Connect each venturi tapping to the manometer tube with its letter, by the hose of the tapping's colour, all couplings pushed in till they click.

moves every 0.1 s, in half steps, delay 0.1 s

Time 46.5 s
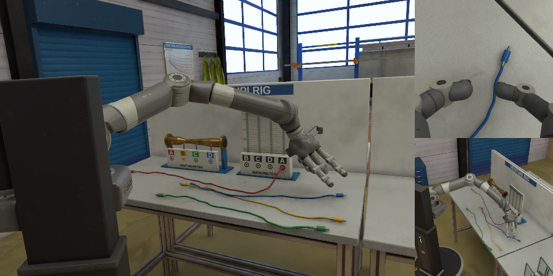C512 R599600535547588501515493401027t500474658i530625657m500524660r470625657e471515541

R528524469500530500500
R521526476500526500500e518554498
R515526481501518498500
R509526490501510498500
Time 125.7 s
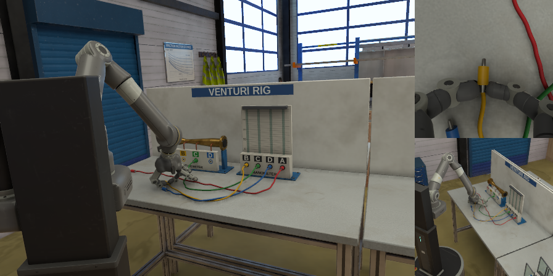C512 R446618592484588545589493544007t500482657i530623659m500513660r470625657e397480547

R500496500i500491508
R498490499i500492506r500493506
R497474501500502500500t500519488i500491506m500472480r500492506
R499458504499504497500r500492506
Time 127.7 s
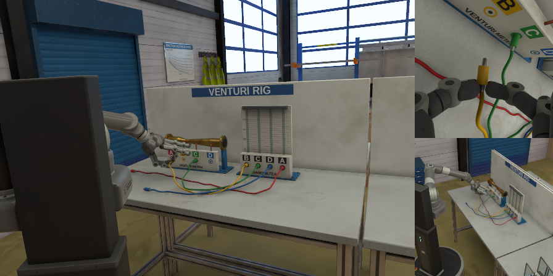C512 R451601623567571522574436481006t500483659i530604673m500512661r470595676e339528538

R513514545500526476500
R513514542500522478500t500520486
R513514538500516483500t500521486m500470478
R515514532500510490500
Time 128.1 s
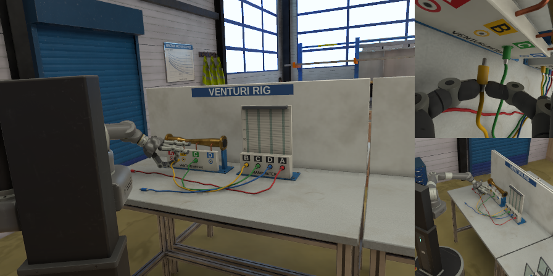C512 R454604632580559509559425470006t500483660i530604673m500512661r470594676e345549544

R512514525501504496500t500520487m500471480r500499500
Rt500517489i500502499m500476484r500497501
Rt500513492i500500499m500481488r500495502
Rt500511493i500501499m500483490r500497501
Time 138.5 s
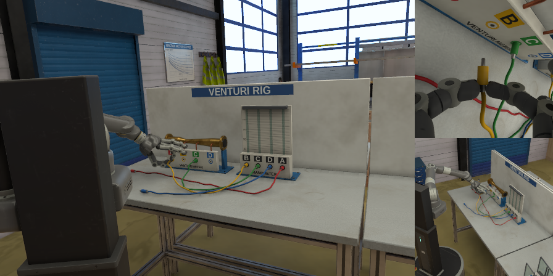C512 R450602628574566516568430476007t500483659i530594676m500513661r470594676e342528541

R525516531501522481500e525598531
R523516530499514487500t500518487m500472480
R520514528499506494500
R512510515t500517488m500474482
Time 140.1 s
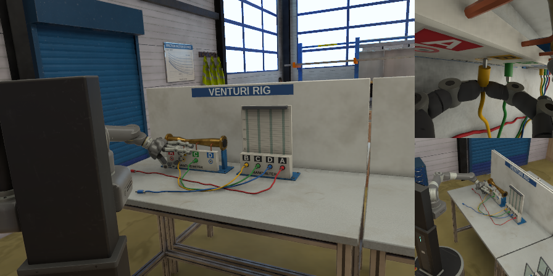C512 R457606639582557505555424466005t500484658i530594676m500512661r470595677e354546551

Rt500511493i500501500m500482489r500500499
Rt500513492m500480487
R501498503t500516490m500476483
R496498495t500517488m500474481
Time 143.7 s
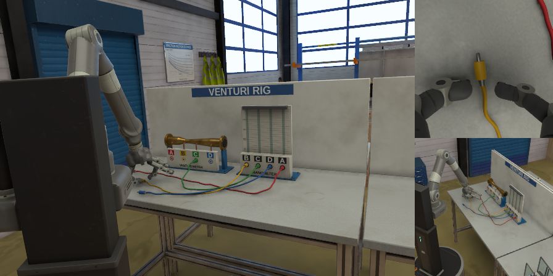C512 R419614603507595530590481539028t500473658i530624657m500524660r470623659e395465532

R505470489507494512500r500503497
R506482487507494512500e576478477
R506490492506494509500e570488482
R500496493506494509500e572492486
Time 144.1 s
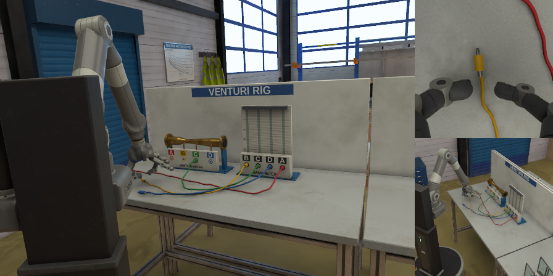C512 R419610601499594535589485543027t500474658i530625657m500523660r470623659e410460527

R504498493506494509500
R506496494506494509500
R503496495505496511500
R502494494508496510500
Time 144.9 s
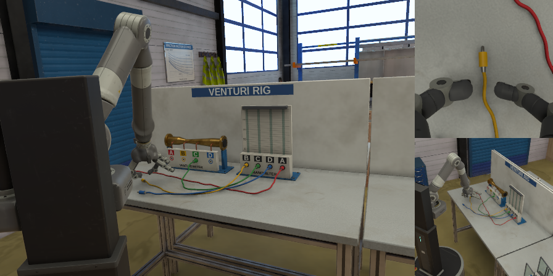C512 R421608599484589543587492548027t500474658i530625657m500523660r470622659e444463518

R500498500
hold
hold
hold
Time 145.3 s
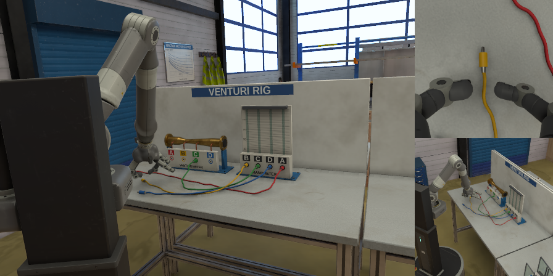C512 R420608599482588543587493549027t500474658i530625657m500523660r470622659e447464517

R497514512
R489528527501498503500t500504500m500496500r500502498
R487538530t500505500m500495500
R489540524m500495500
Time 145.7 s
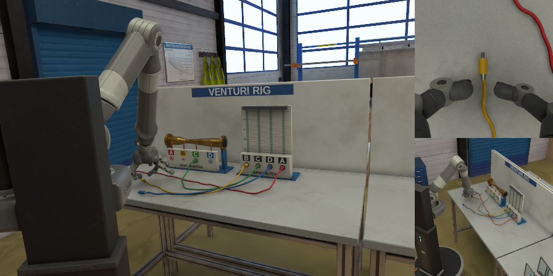C512 R419613603481588543586494550022t500476658i530625657m500521660r470622660e451469523

R491532513501500498500t500504500m500495500
R496524507t500503500m500495500
R502512501t500503500m500495500
R504506501t500503500m500495500
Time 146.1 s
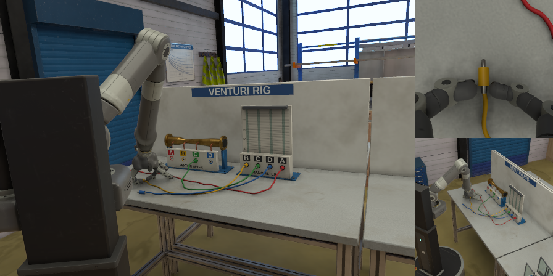C512 R418618605482588544586493550012t500480658i530625657m500515660r470622659e455475526

Rt500504500m500495500
R504504501m500495500
Rt500499500m500499500
Rt500502498i500497503m500495496r500501499
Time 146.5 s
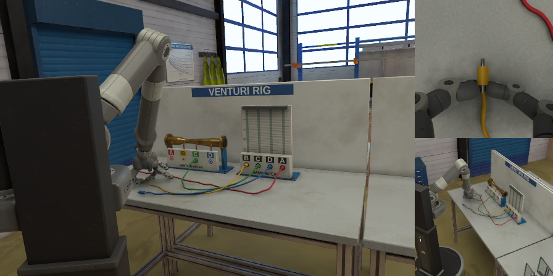C512 R418618605482588544586493550008t500482658i530625657m500512661r470622660e455475526

Rt500504498i500495505m500492496r500499500
Rt500505498i500493506m500492496r500499501
Ri500495504r500498501
R502500501t500506497i500498502m500491495r500498501
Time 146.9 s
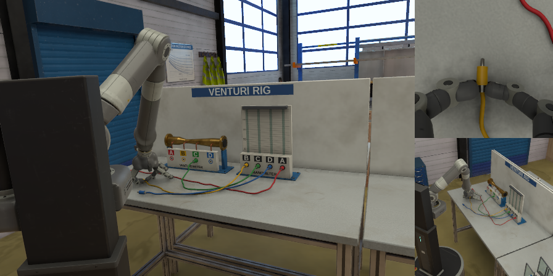C512 R418618605483588544586492550007t500481658i530618662m500512660r470621660e455475526

R502492501t500507497i500497502m500490495r500497502
R502474501499500502500i500496503m500489494r500493505
R504458501498502499500t500508496i500497502m500488494r500493505
R508456503500510493500i500495503m500487493r500493505
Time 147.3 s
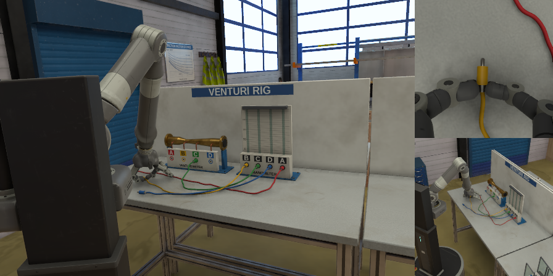C512 R419613605483588544587492550007t500482658i530615665m500512661r470615664e447469525

R508462506499516487500i500495503r500494504
R510468507498518484500t500509495i500495503m500486492r500495504
R508474510500516486500i500497502m500485491e409472499
R510484507499514487500t500510495
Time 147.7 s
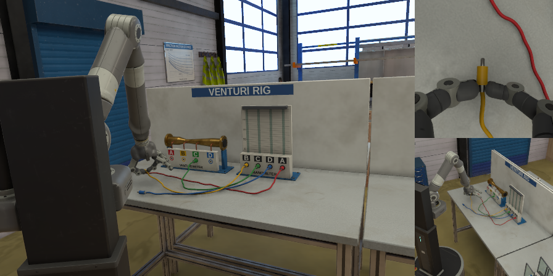C512 R421606607497589545591484539007t500482658i530610668m500512661r470610668e428460524

R514486507501514488500t500510494i500498502m500484490r500498501
R510484509501512488500
R518484512500518483500t500511493i500497502m500483489r500498501
R525482520498524477500t500512493i500497502m500482489r500496502
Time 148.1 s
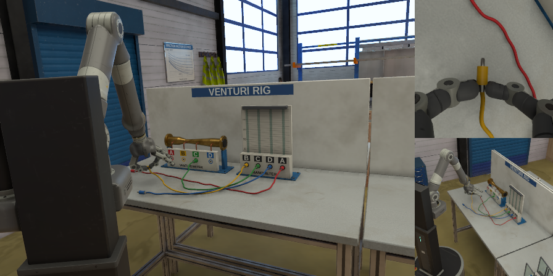C512 R425602609510589545593475528007t500482658i530608670m500512661r470607670e415458524

R533486522498528474500m500481488r500495503
R536490525498530474500i500497502
R538492530499530473500t500513492i500498501m500480487
R540496534499528473500m500479487
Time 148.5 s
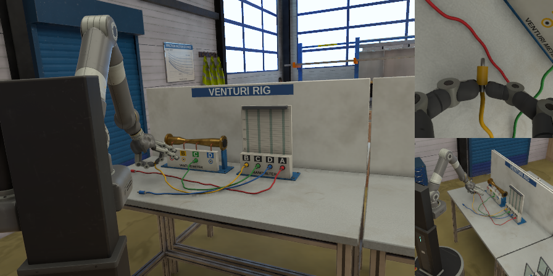C512 R433599615536585539590458508007t500482659i530605672m500512661r470603672e410461529

R540502534501528474500t500514491m500479486
R543506534501528474500i500498500m500478485
R540508534501528474500
R540510537501530474500t500515490i500497501m500477484r500498501
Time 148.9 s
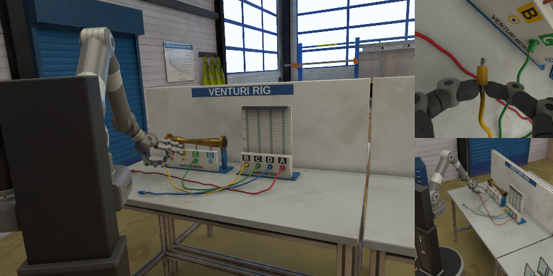C512 R443600622558576529581442490007t500482659i530602672m500512661r470603673e404471540

R538514537501530474500
R535514538499528473500t500516490i500498502m500476483r500497501
R531514536500526476500
R528514533500522478500t500517489i500497502m500474482r500498501
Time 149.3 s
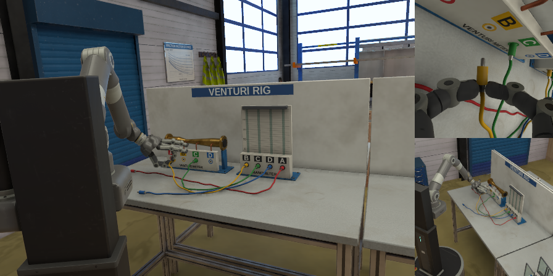C512 R451603630576564513565428474007t500482659i530601673m500512661r470600674e398487552

R523516530500514486500t500516490i500496502m500477484r500497502
R519516530500508493500r500496502
R514510519t500513492i500495502m500480487r500494503
R506504506501500498500t500510494i500495502m500485491r500494502
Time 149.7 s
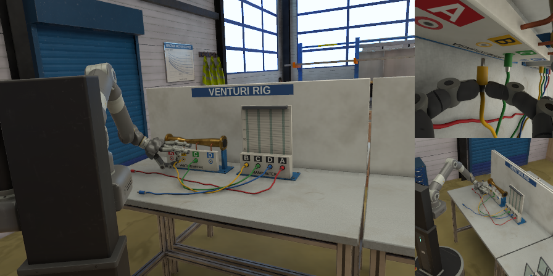C512 R455606635581558507557424469007t500482659i530597675m500512661r470596676e398498558

Rt500509494m500486491r500497501
hold
hold
R504498508i500501500r500502500
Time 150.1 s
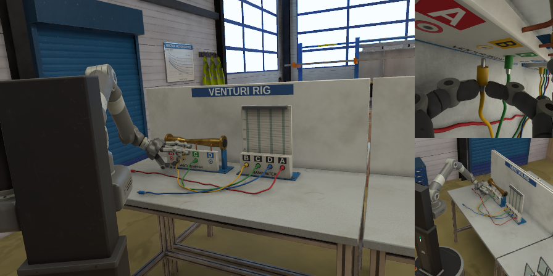C512 R455606635581558507557424469007t500482659i530593677m500512661r470593677e397498558

R509498516500502500500
R510500514
R506500509499502502500
R502500504
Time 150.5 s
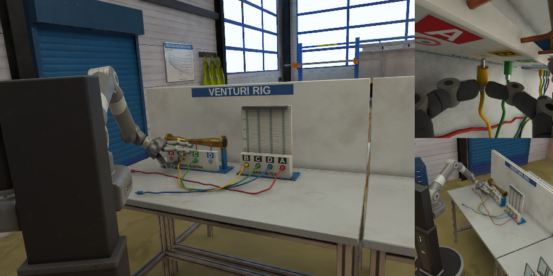C512 R457605638581558506557424468007t500482659i530595677m500512661r470595677e399500559

hold
hold
hold
R487494484500498500500
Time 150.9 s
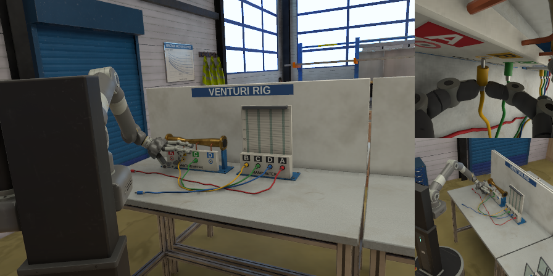C512 R457606638581558506557424469007t500482659i530594677m500512661r470595677e399501559

R470490470499496502500
R461490464497488508500
R459494465497478515500
R456498465497472519500t500510494m500485491r500500499
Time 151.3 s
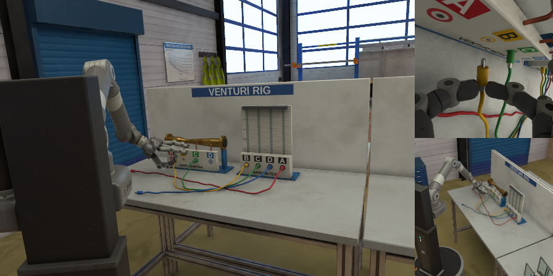C512 R449604631577563513564427476007t500482659i530594677m500512661r470595677e397490554

R450502466493472522500t500512493m500482489
R448504470493472522500t500514491m500479486
R447504471494470523500t500516490m500477484
R447504471495470521500t500517489m500474482
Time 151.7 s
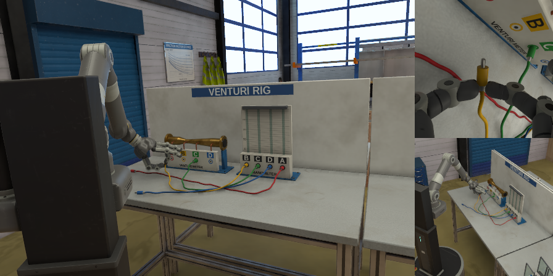C512 R437605625561575526578438495007t500482659i530594677m500512661r470594676e401477545

R446504473495470521500t500519487m500472480
R444506476494472523500
R445506478493472522500
R447508479493470522500
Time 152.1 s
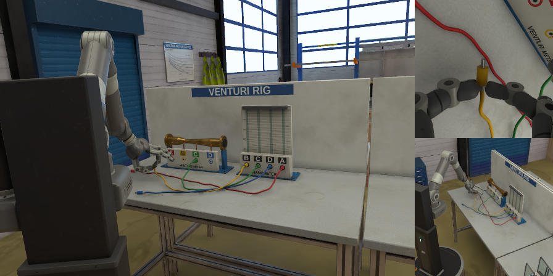C512 R424607619542584534586451516007t500482659i530594677m500512661r470594676e406469538

R449510480494470523500
R452512482494470523500
R455514484494470523500
R458518486494470523500
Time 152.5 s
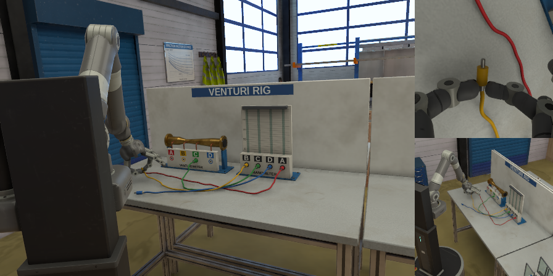C512 R413609615519591538586466538007t500482659i530594677m500512661r470594676e413466534

R462518489495472521500
R466522489495474518500
R470524492496478517500
R479526495498488511500
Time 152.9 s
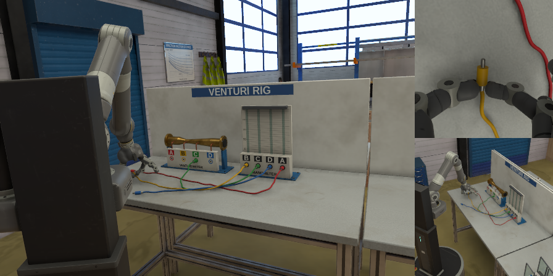C512 R404614613499593536580479556007t500482659i530594677m500512661r470594676e425468535

R485528497t500515490m500478486
R489518498t500505497m500492496
Rt500499500m500501500
Rt500498500m500502500
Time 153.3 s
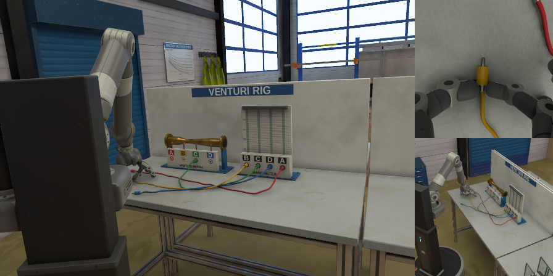C512 R402618612497593536579480557007t500482659i530594677m500512661r470594676e423470537

Rt500496500m500504500
Rt500495500m500505500
R500500500t500490500i500515492m500511500r500514493
Rt500490500i500519490m500509499r500520489
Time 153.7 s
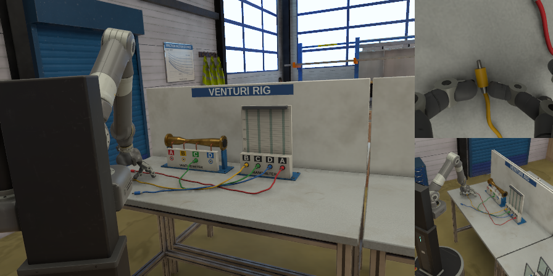C512 R402618612497593536580480557017t500478658i530597676m500517661r470596675e423470537

Rt500491499i500519489
Rt500493501i500514490r500515489
Rt500495501i500509493r500512491
Rt500497501i500508493r500510492
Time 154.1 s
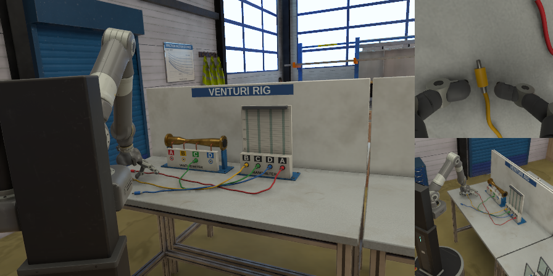C512 R402618612497593536580481557030t500470657i530617663m500524660r470618662e423470537

R500498500t500498501i500507494
R501482498t500499501
R504464498501500503500t500500501
R511464491503494509500t500505500r500501499
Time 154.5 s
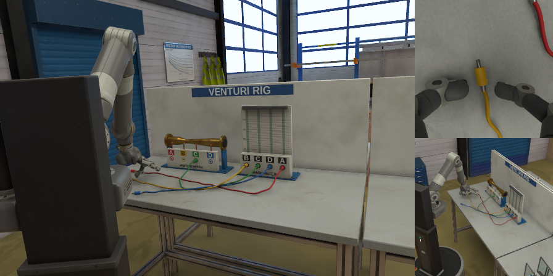C512 R402614612496593536580481557032t500469658i530624658m500524660r470624657e427468534

R517472482503490517500i500501499e575492464
R518482481504488519500e591504465
R517486485505488521500e603518466
R513492487504490519500e599528468
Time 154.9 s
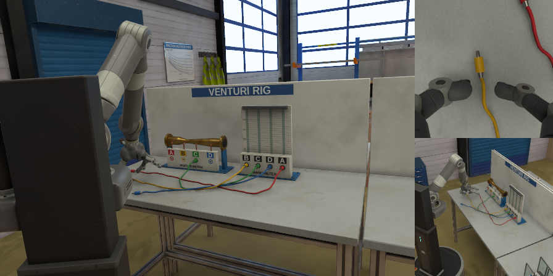C512 R405609608482591538577489563027t500473658i530625657m500524660r470624657e444469527

R508496491504492515500t500501500e584532475
R503498495503494509500e558526481
hold
hold
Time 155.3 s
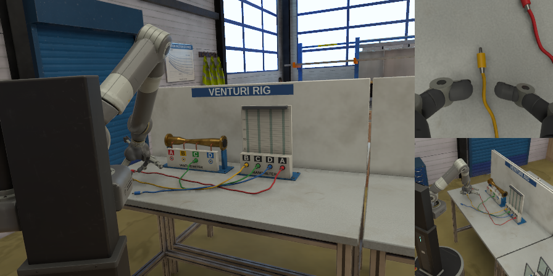C512 R407608607473588539574493566027t500474658i530625657m500524660r470625657e456473523

hold
hold
R494514513499490502500
R486528524499482502500t500504500m500496500
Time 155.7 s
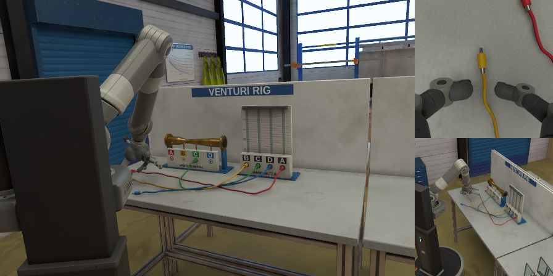C512 R406609608472588538572494569027t500474658i530625657m500524660r470625657e459476524

R485540526500486500500t500505500m500495500e520548535
R483540518501490498500e494530537
R486532510t500504500m500495500e488518528
R498524503t500503500m500495500e488508518
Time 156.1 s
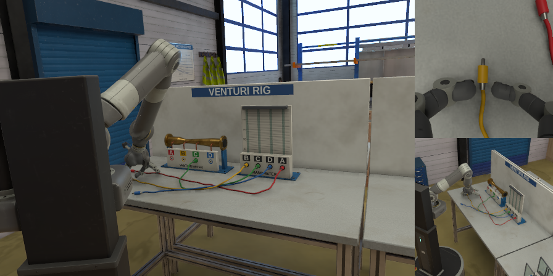C512 R402617612469588535566494575017t500479658i530625657m500519660r470625657e462485531

R502512501t500503500m500495500e494504508
R502504501t500503500m500495500e498502503
R503504502t500503500m500495500e498500503
Rt500503501m500495500e499500502
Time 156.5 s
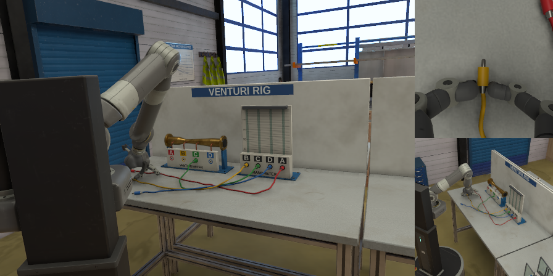C512 R402618613469588535566494574009t500482657i530625657m500513660r470625656e461485532

Rt500501500i500499501m500496498r500499501
Rt500501499i500497503m500496497r500497503
Rt500503499i500495504m500494497r500496504
Rm500494497r500495504
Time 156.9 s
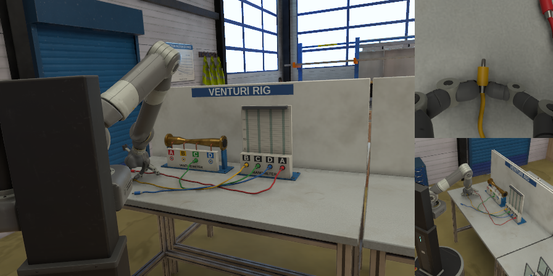C512 R403618613469588536567493574008t500481657i530623659m500512660r470624657e461486532

Rt500504499r500493506
R500498500t500505498i500496503m500493496r500493506
R500490500
R502474501499502502500t500506497i500495504m500491495r500493506e506488485
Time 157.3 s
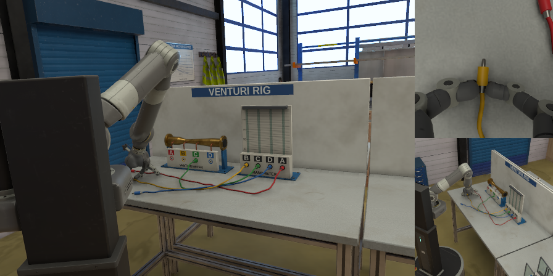C512 R403617613470588536567493574007t500482658i530618663m500512660r470620661e461485531

R506460499500504500500i500496503m500490495e496472478
R512456501501512491500i500494504r500496503e451442484
R517458504501522484500t500507496i500492505m500489494r500496503e402420492
R518462505503528481500t500508496i500492505m500488494r500496503e379420493
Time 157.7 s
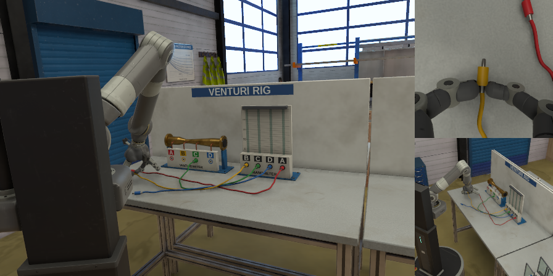C512 R406609613478590539573489568007t500482658i530611667m500512660r470614666e450473528

R524468507503530481500i500493504m500487493r500495503e382436493
R533472508502532479500t500509496i500495503r500497502e395454494
R535476512503532478500t500509495i500498502m500486492e410468497
R539480514504530476500m500485491r500498501e422480501
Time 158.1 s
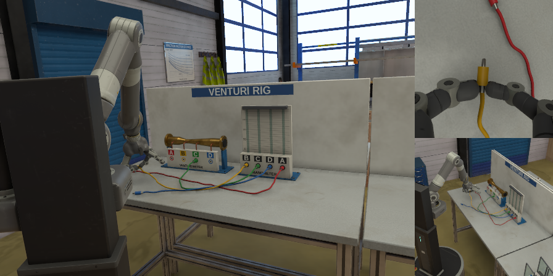C512 R413603615501590543584476549007t500482658i530605671m500512661r470610668e428462526

R543484515504530476500t500510494i500501499r500498501e435492507
R546488514503532478500i500501499m500483490e449500511
R548492515503532478500t500511494r500498501
R548496518503530478500t500511493m500482489
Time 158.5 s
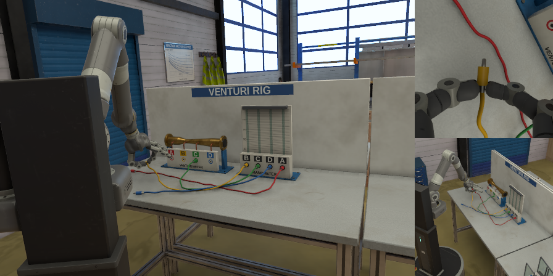C512 R423600618525587542588461528007t500482658i530606671m500512661r470608670e417462529

R550498519503530478500
R550502519503530478500t500512493i500499501m500481488r500498501
R549504521503530478500
R549506521503530478500t500513492i500498501m500479487r500498501
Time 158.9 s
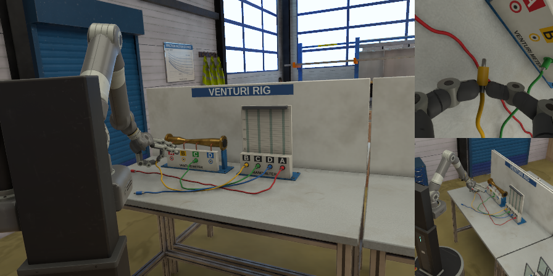C512 R434600622547581536585447507007t500482658i530606671m500512661r470606671e412467536

R548510522503532478500
R545510523503532478500t500514491i500497501m500478486r500497501
R542510524503530478500
R539512524503530478500t500515491i500498501m500477485r500497502e481562550
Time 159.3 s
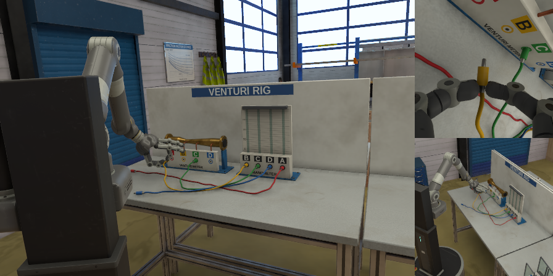C512 R445601627566571524575435487007t500482658i530602672m500512661r470603672e406478546

R536512525503530478500t500516490i500497502m500476484r500497502e486568549
R534512525502526479500i500497502r500497502
R529514525502522482500t500516489i500497502m500475483r500497502
R524514526502514489500i500497501r500497501
